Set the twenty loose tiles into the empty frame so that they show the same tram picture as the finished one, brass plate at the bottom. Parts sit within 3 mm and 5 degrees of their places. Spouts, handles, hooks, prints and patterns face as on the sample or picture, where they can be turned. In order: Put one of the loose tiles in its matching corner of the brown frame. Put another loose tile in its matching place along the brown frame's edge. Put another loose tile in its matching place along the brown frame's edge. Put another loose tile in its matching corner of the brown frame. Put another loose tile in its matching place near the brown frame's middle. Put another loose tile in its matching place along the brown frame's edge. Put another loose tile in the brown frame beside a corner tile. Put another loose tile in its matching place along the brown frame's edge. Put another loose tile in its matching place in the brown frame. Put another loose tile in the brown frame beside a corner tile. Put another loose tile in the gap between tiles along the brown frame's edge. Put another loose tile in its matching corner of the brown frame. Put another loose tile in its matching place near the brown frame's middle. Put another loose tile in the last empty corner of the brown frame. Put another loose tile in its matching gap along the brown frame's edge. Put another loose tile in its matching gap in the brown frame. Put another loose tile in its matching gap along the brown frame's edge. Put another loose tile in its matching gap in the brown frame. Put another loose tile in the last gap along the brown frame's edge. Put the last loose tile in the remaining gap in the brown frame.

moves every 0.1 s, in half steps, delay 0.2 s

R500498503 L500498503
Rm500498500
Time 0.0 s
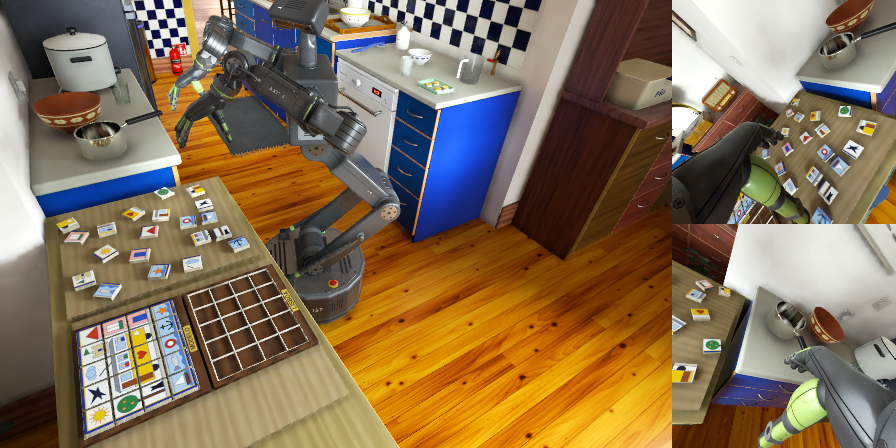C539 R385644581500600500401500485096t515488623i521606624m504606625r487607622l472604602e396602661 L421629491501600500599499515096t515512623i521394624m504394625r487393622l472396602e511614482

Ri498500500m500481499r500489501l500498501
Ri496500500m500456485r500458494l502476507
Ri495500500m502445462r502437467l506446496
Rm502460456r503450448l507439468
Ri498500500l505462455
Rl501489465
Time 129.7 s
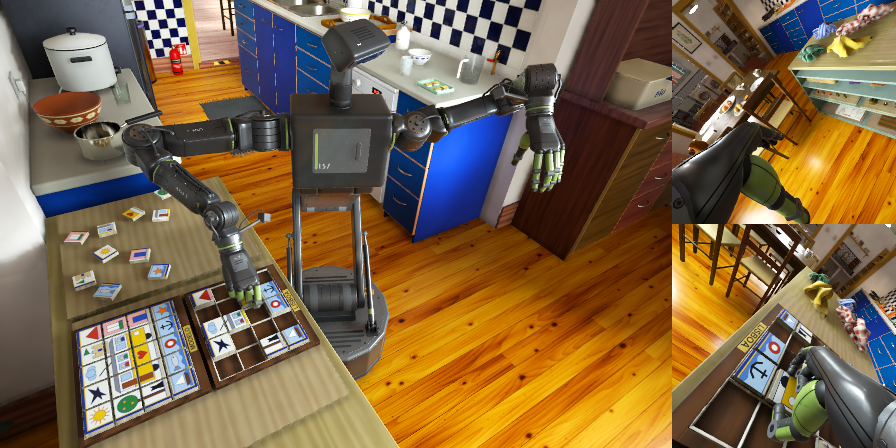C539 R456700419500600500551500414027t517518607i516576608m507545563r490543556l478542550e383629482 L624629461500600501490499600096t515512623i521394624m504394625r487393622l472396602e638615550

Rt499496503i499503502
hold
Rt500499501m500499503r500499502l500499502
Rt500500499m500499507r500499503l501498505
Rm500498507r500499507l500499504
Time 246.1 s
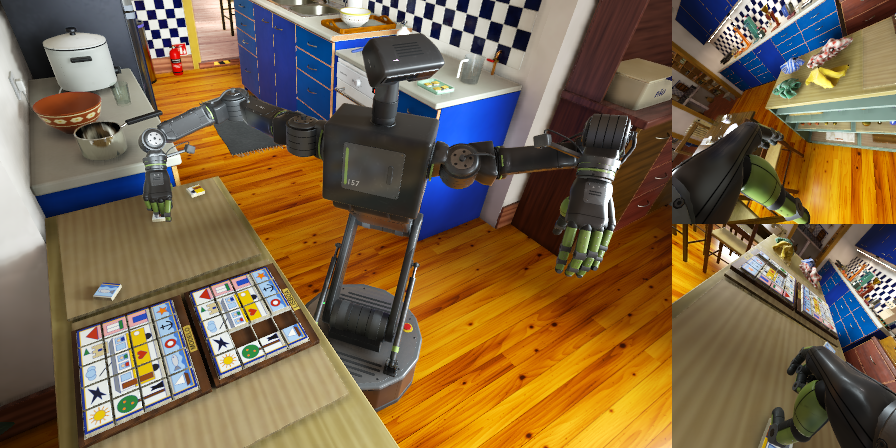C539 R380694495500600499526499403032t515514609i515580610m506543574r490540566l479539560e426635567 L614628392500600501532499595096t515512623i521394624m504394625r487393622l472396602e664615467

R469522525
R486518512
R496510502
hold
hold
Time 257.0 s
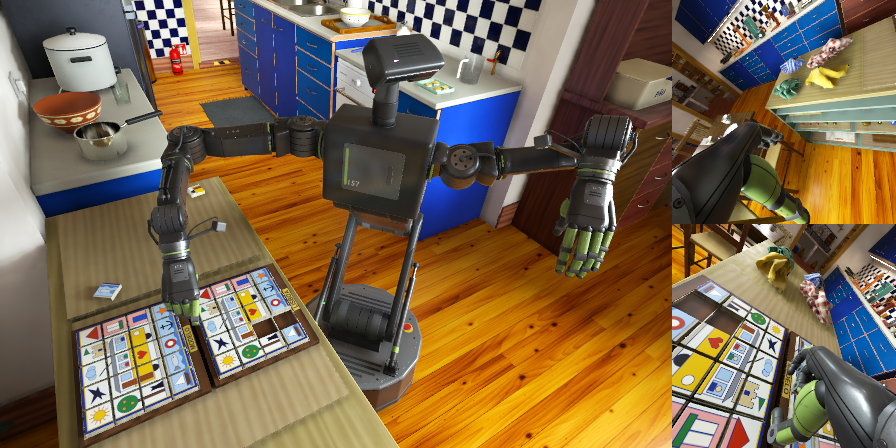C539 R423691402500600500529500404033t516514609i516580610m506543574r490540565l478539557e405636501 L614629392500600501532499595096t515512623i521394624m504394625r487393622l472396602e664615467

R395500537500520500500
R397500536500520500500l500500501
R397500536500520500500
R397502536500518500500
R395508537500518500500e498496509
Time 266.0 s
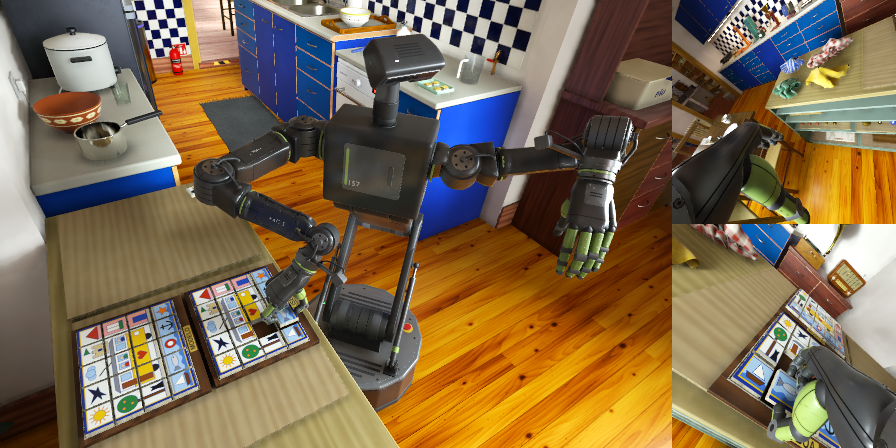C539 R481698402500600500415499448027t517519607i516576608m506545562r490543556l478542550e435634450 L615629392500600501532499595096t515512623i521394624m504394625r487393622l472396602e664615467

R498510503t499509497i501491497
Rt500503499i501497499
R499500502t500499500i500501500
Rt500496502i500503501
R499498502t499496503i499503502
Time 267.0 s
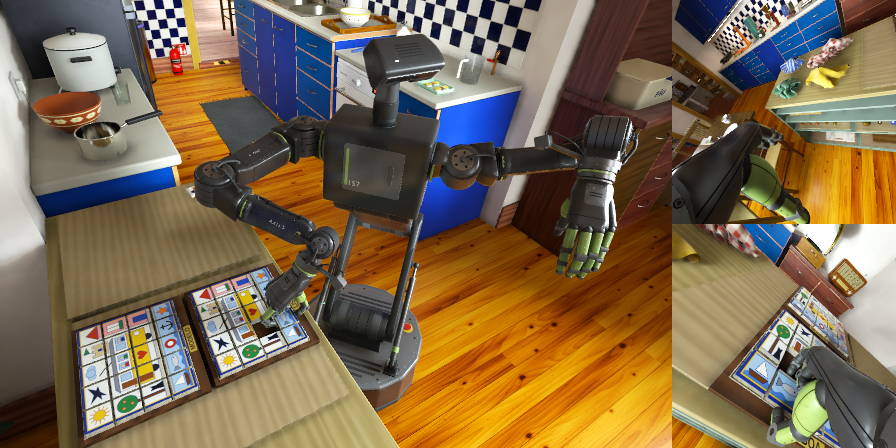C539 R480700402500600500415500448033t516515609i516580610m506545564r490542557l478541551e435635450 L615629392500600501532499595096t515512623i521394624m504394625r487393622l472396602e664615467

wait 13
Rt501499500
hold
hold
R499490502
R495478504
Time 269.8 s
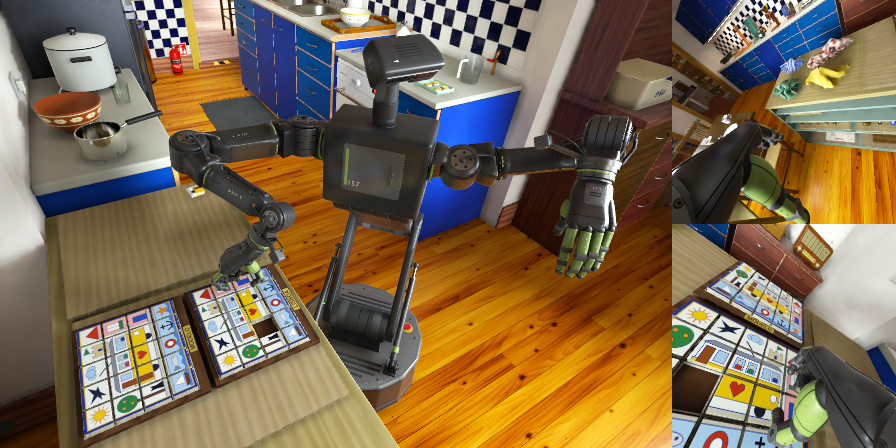C539 R446692422500600499403500477033t516514609i516580610m506543574r490539565l479539559e413627477 L615629392500600501532499595096t515512623i521394624m504394625r487393622l472396602e664616467

R414500576503528500500
R417500578502528501500r500500501
R422502582500528500500
R427500585500528500500
R431500591502528501500
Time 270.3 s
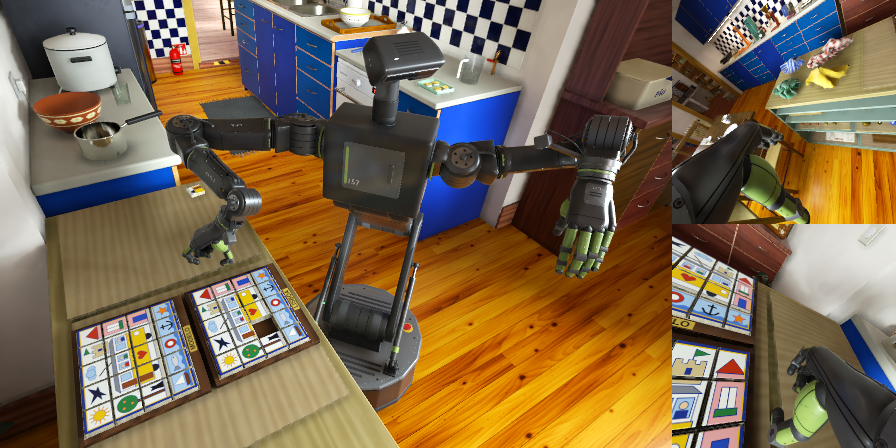C539 R423692443500600499400500503033t516514609i516580610m506543574r490540566l479539560e405630503 L614629392500600501532499595096t515512623i521394624m504394625r487393622l472396602e664614467

R434500593502528501500
R438500594500530500500
R443498594500530500500
R448498598500528500500e529522606
R452500602502528501500e537526602
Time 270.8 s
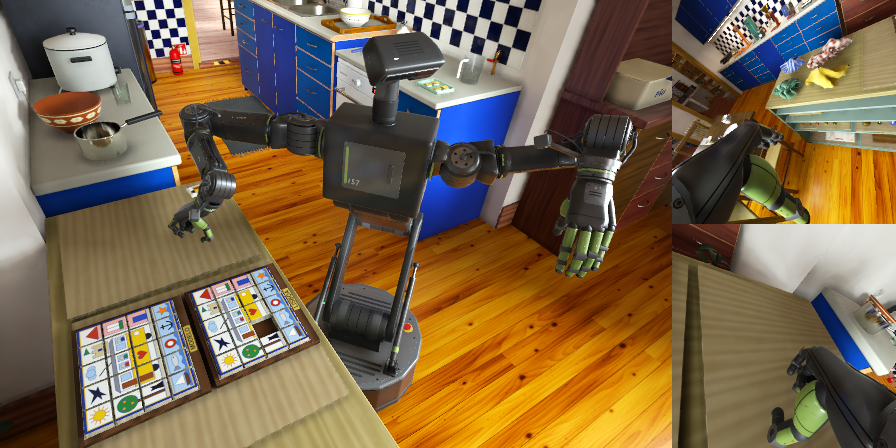C539 R406692468500600499404500530033t516514609i516580610m506543574r490540566l479539560e407634533 L614628392500600501532499595096t515512623i521394624m504394625r487393622l472396602e664614467

R457500602502528501500e542522601
R461500603500528500500e550514594
R464500605501528498500e555502588
R469500606502528501500e555478580
R473500607502528501500e559468576
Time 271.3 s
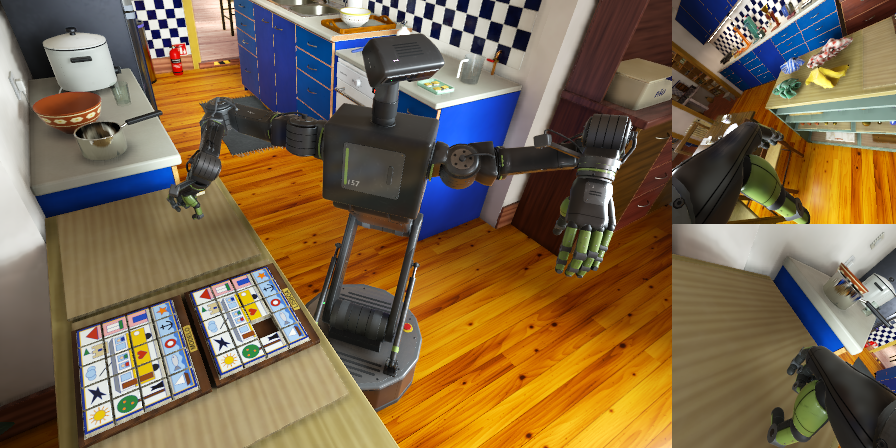C539 R395692496500600499415501553033t516514609i516580610m506543574r490540566l479539560e420638559 L614628392500600501532499595096t515512623i521394624m504394625r487393622l472396602e664615467

R478504608502526501500
R480508607500526500500
R483514604500524500500
R489520589500520500500
R495524568500516500500e541502528
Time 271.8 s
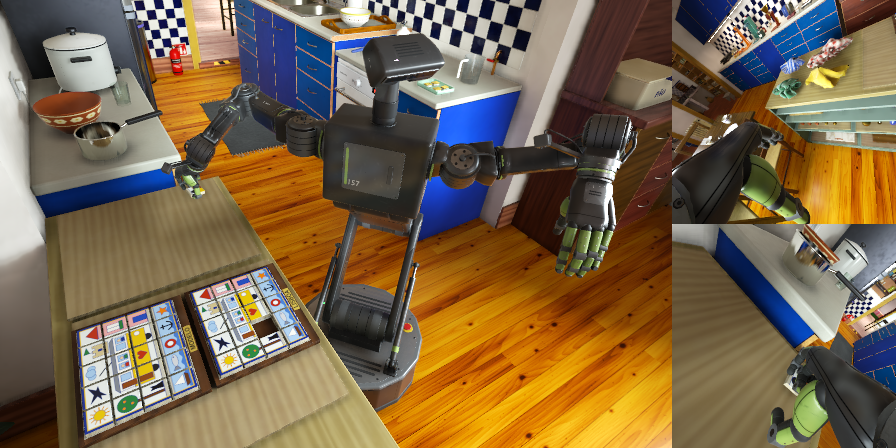C539 R390694525500600499431500572033t516514609i516580610m506543574r490540566l479539560e437633577 L615628392500600501532499595096t515512623i521394624m504394625r487393622l472396602e664615467

R496522542502510501500
R497518520502506501500
R500510507
hold
hold
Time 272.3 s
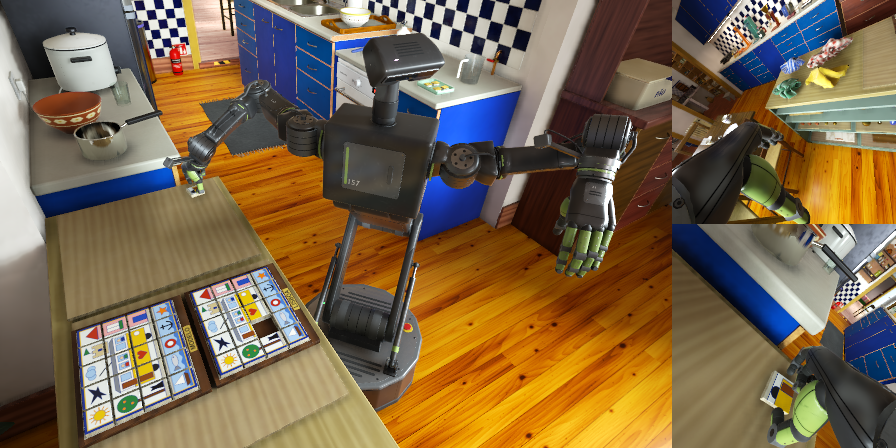C539 R389699536500600500437500578033t516514609i516580610m506543574r490540566l479539560e443633581 L614629392500600501532499595096t515512623i521394624m504394625r487393622l472396602e664615467

R500498497
hold
hold
R498498496
R499500494
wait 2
R500498497
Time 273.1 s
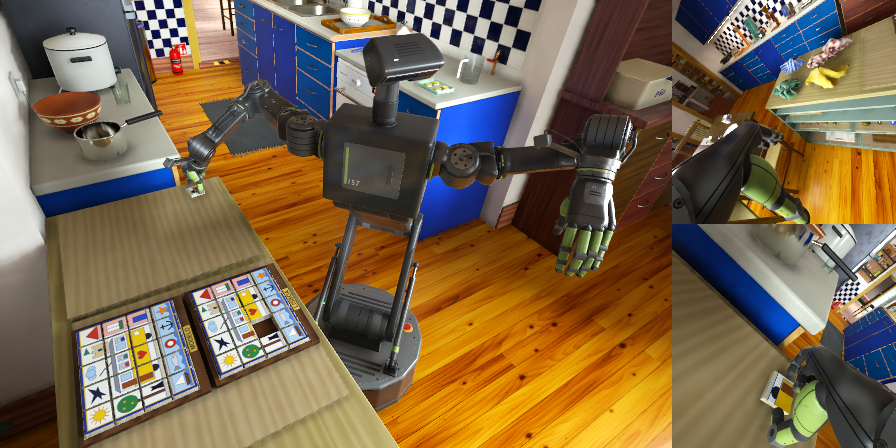C539 R389699536500600500437500578033t516514609i516580610m506543574r490540566l479539560e443633581 L614628392500600501532499595096t515512623i521394624m504394625r487393622l472396602e664615467

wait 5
R497502500
R496508502
R496510502
R497510500
R498512499
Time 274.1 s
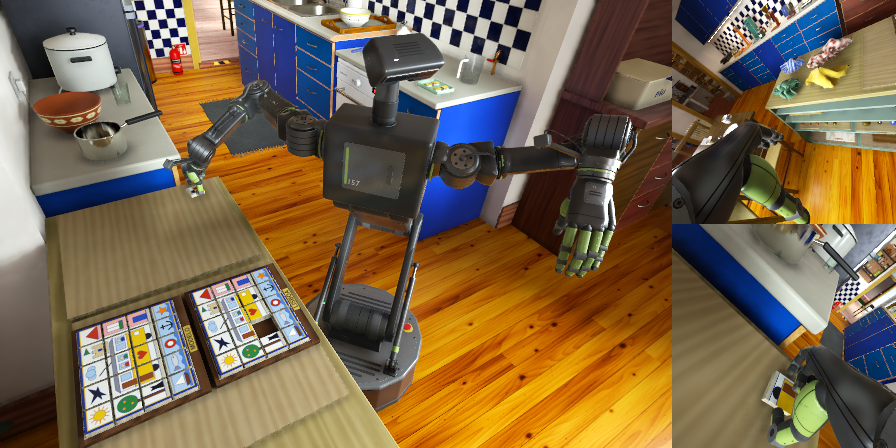C539 R388700536500600500437500578033t516514609i516580610m506543574r490540566l479539560e443633580 L615628392500600501532499595096t515512623i521394624m504394625r487393622l472396602e664615467

R498510499
R498506499
hold
hold
Rt501504498i501495498
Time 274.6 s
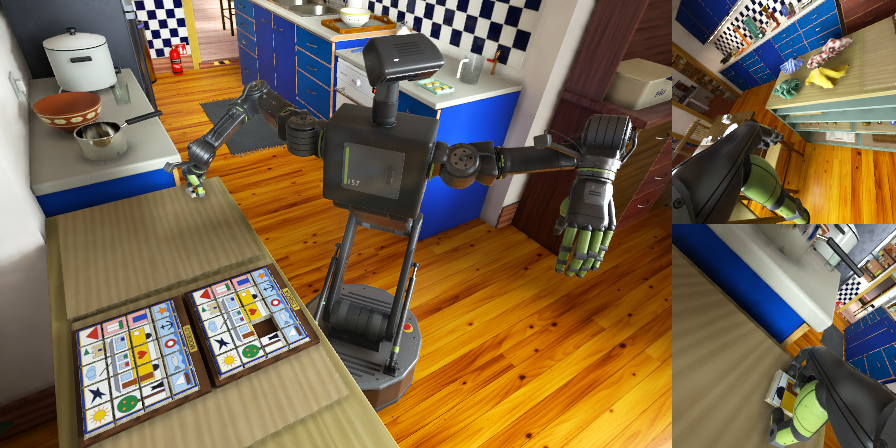C539 R388703536500600500437500578033t516514609i516580610m506543574r490540566l479539560e442633580 L614628392500600501532499595096t515512623i521394624m504394625r487393622l472396602e664615467

Rt501505497
hold
Rt499500500i499500500
Rt499504500i500495499m500500498r500501498l500500498
Rt500508499i501491497m500500497r500500497l501500497
Rt501510499i502490497m500500497r500500497
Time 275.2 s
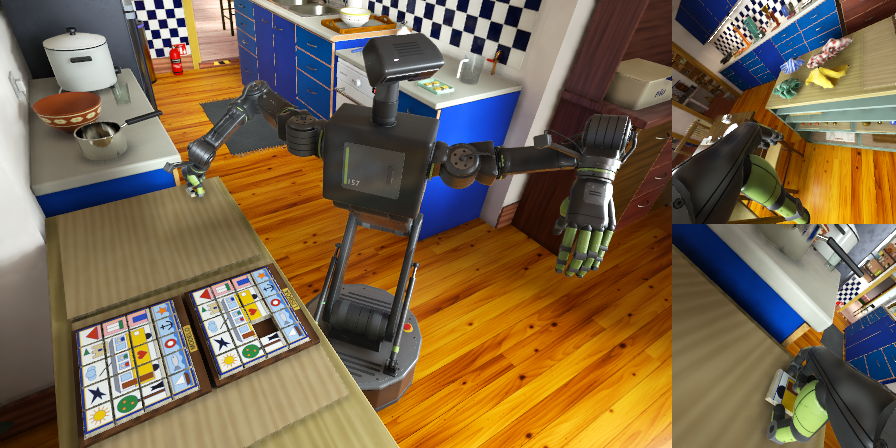C539 R388703536500600500437500578028t516517607i516577608m506543574r490540566l479539560e442633580 L614628392500600501532499595096t515512623i521394624m504394625r487393622l472396602e664615467

Rt502513497i502488496m500500497r500500497l501501497
Rm500500497r500500497
Rt501512496m500500497r500500497l500500498
Rm500500497r500500497l500500498
R500496497m500500497l500500498
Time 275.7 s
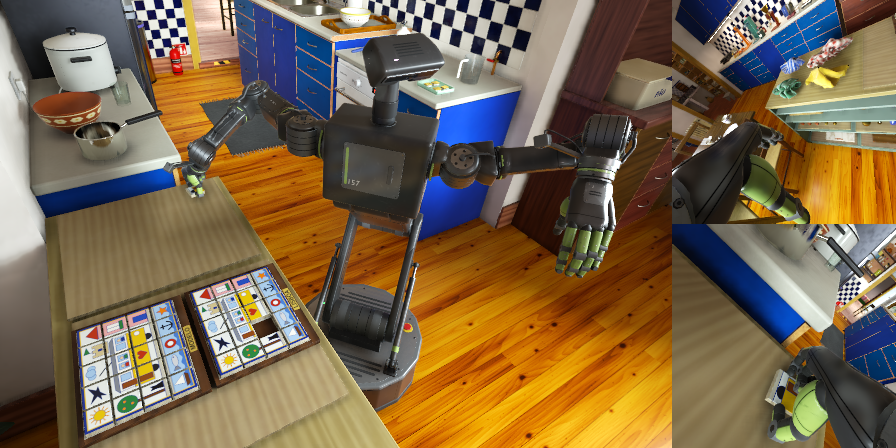C539 R388703536500600500437500578026t517518607i516576608m506544569r490540561l479540555e442633580 L614628392500600501532499595096t515512623i521394624m504394625r487393622l472396602e664615467

R500488497m500500497r500501497l500501498
R501478496
R500464480500492500500m500501497l500501498
R500456460500482500500r499501499
R499460437500472500500e483502490
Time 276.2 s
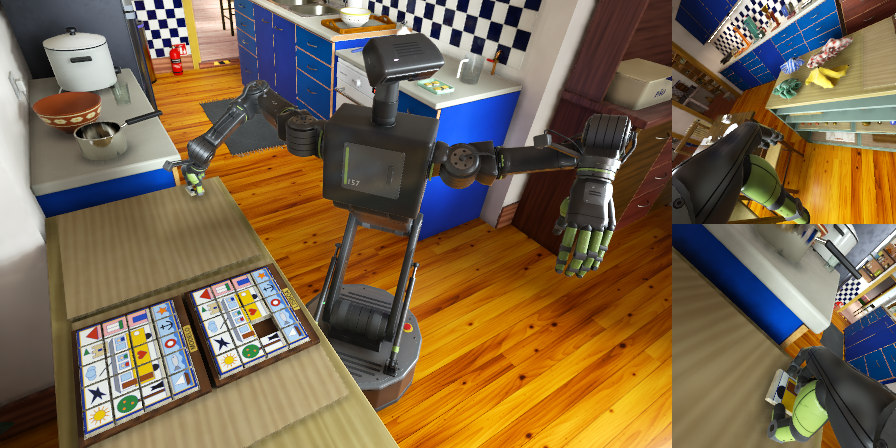C539 R388699536500600500437500577026t517518607i516576608m506544565r491541557l479541552e442632580 L614628392500600501532499595096t515512623i521394624m504394625r487393622l472396602e664615467

R501470421501464498500
R503482415500460500500r500501499
R505490416500460500500
R506496418500462500500
R509498417500462500500
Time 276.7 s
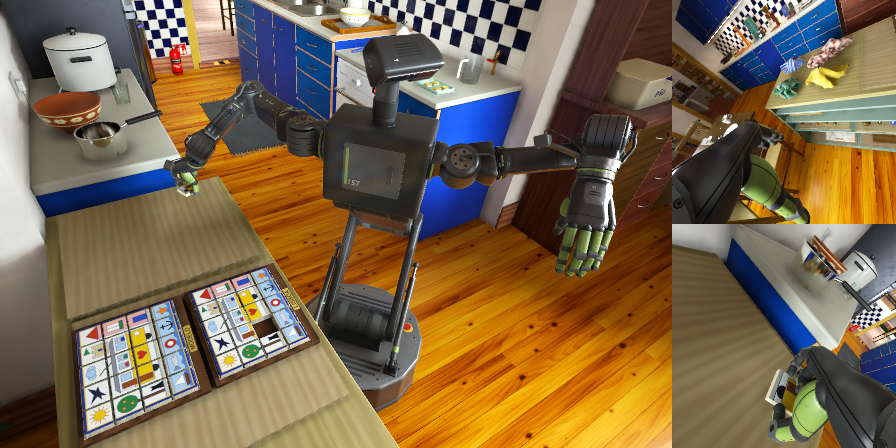C539 R388692518500600500417500555027t517518607i516576608m506545563r490542556l478541551e434632575 L614628392500600501532499595096t515512623i521394624m504394625r487393622l472396602e664615467

R511500418500460500500
R513500422500460500500e470508470
R515498422500460500500
R515498422498460499500
R517498423498460499500
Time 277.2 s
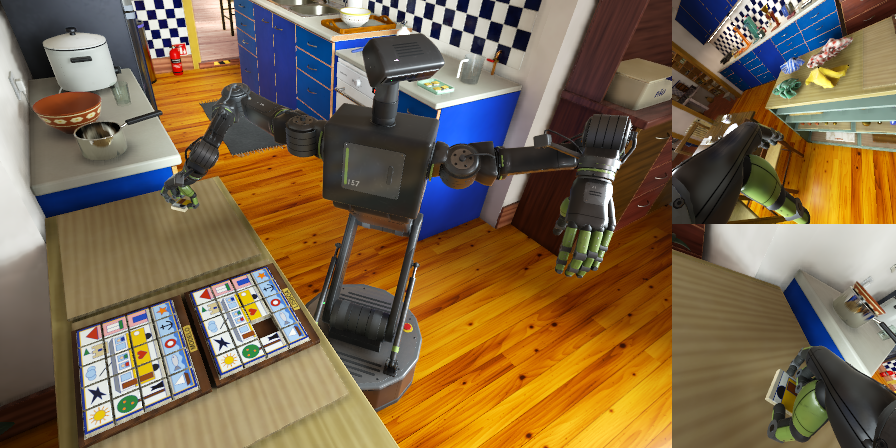C539 R391691496500600500402500522027t517518607i516576608m506545563r490542556l478541551e425632566 L614628392500600501532499595096t515512623i521394624m504394625r487393622l472396602e664615467

R520500425499462502500
R525500426499462502500
R523498428500460500500
R525498429500460500500
R528498429498462499500
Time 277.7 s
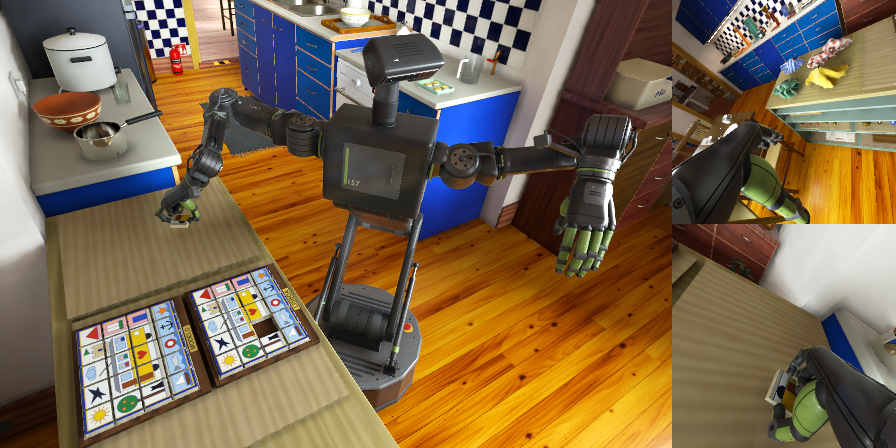C539 R397691476499600500401499485027t517518607i516576608m506545563r490542556l478541551e417632556 L614628392500600501532499595096t515512623i521394624m504394625r487393622l472396602e664615467

R529500430498462499500
R533500432500460500500
R534498433500460500500
R536498435500460500500
R537498436500460500500
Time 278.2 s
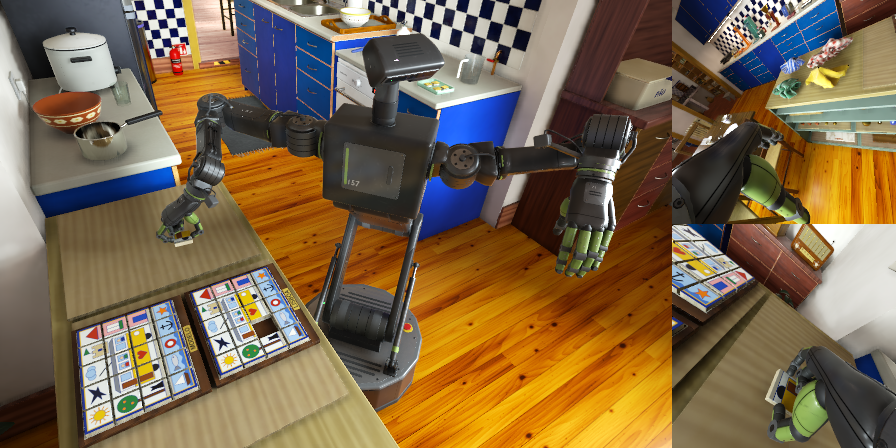C539 R405691458500600500413500451027t517518607i516576608m506545563r490542556l478541551e411633545 L614628392500600501532499595096t515512623i521394624m504394625r487393622l472396602e664615467

R539498437498462499500
R541500438498462499500
R542500439500460500500
R547498440500460500500
R548498441500462500500
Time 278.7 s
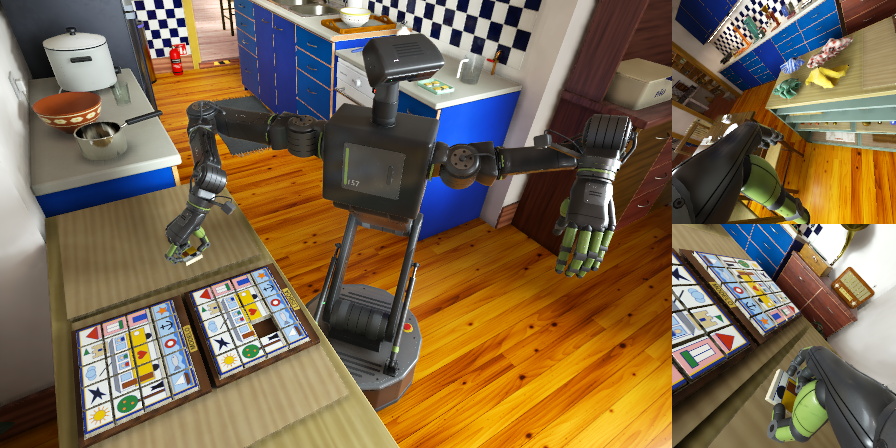C539 R415691441500600500436500423027t517518607i516576608m506545563r490542556l478541551e407635532 L614628392500600501532499595096t515512623i521394624m504394625r487393622l472396602e664615467

R549500444500462500500
R550500445498460499500e492500450
R552498446498460499500e495498446
R555496446500460500500e496496442
R558498448500460500500
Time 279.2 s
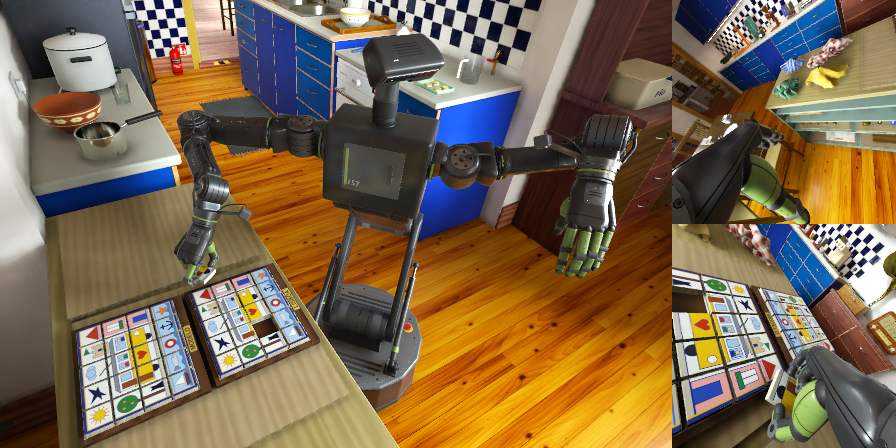C539 R429691426500600500469500405027t517518607i516576608m506545563r490542556l478541551e404635518 L614629392500600501532499595096t515512623i521394624m504394625r487393622l472396602e664615467

R560498450498462499500
R561500451498462499500
R563500452500460500500
R564500453500460500500
R566500454498462499500
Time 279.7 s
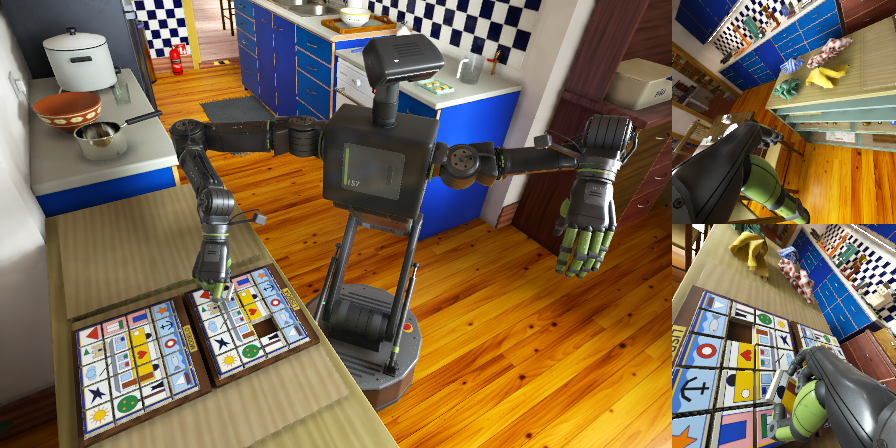C539 R445691412500600500505500400027t517518607i516576608m506545563r490542556l478541551e405636501 L614629392500600501532499595096t515512623i521394624m504394625r487393622l472396602e664615467

R569502457498462499500e518498431
R568506458500462500500
R562510464500466500500
R550512472498474499500
R532512484498482499500
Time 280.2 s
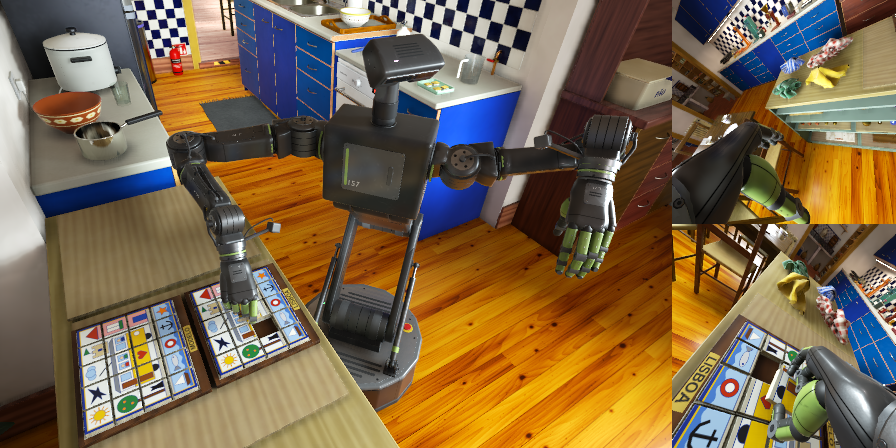C539 R463693400499600500540501408027t517518607i516576608m506545563r490542556l478541551e410636483 L615629392500600501532499595096t515512623i521394624m504394625r487393622l472396602e664616467

R516512492498490499500
R507508498
hold
R499498502500500500500
hold
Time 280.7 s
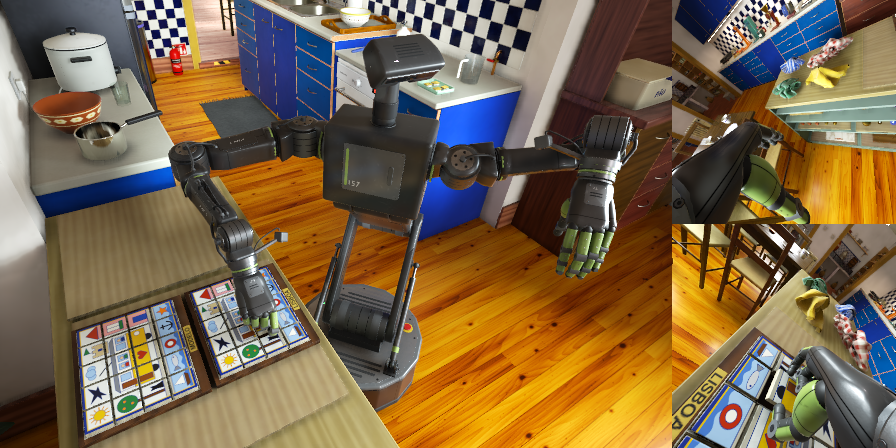C539 R469696396500600500550500413027t517518607i516576608m506545563r490542556l478541551e412638478 L615629392500600501532499595096t515512623i521394624m504394625r487393622l472396602e664616467

hold
hold
hold
R498498503
R498496506
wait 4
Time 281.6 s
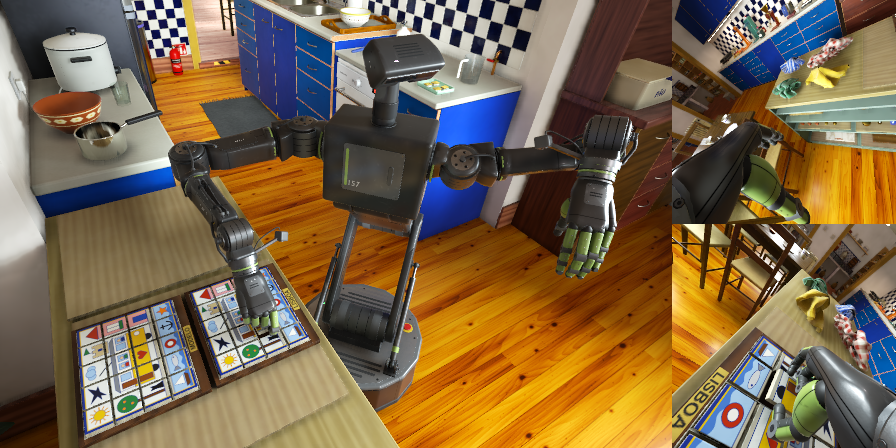C539 R469696397500600500550500414027t517518607i516576608m506545563r490542556l478541551e412638479 L615629392500600501532499595096t515512623i521394624m504394625r487393622l472396602e664616467

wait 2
R500506503
R500512503500498500500
R500514503
R499512502t500509498i501491497r500501500
Rt500503499i500497499r500501500
Rt499499500i500501500r500499500
Rt500497502i500503501r500499500
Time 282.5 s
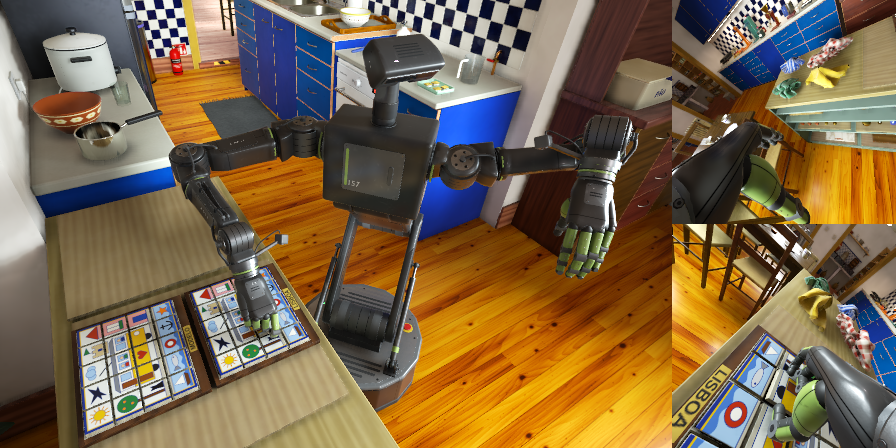C539 R470699397500600500551500414027t516518607i516576608m506545563r490543556l478541551e412640479 L615629392500600501532499595096t515512623i521394624m504394625r487393622l472396602e664616467

Rt500496502i500503502
Rt500497502
hold
Ri499502501
Rt500498501i499502501
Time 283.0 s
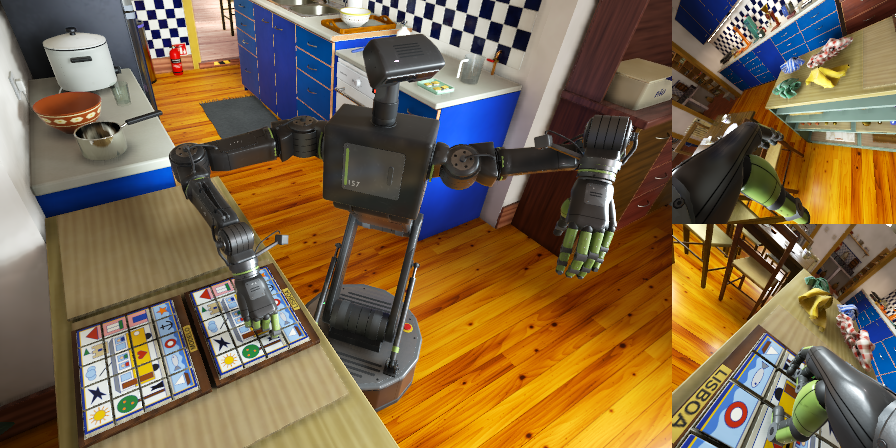C539 R470698397500600500551500414031t516515609i516579609m506545563r490542556l478541551e412639479 L615629392500600501532499595096t515512623i521394624m504394625r487393622l472396602e664616467

R499500502
Rt500497501
R499500502i500502501
hold
Ri500502500
hold
R496500502
R496492502
R498478503t499495506i499505508m500499503r500499502l500499501
R501456506t500490512i500514515m500500506r500497503l501497503
R502438511t500480513i500523512m500499507r500499506l500498505e494468508
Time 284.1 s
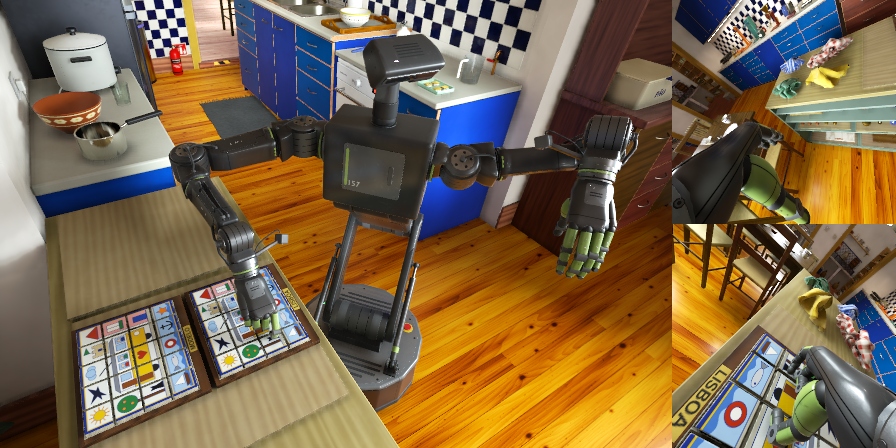C539 R469697397500600500551500414035t516513610i515582610m506545563r490542556l478541551e412639479 L615629392500600501532499595096t515512623i521394624m504394625r487393622l472396602e664616467

R503422532t501480507m500500506
R507414555t502487501m500500505r500500503l501500503
R508422573t499494499r500500502l501500502
R509432586m500500502r500500502
R510446594r500500502l500500502
